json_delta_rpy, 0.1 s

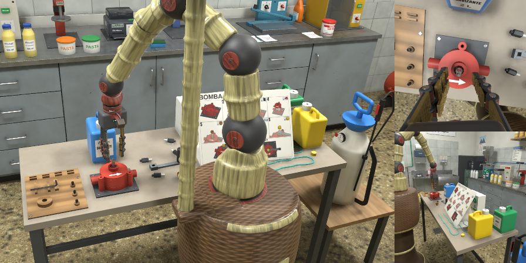R 422 320 133, 0 1 -100, 22 -98 -1, 46. Base. Camera -930 528 1012, 81 -32 -50, -33 -94 6

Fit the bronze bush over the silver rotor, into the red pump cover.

{"arm": {"position": {"x": -1.1, "y": -13.6, "z": 1.6}, "rotation": {"roll": 0.0, "pitch": 0.0, "yaw": -0.4}}}
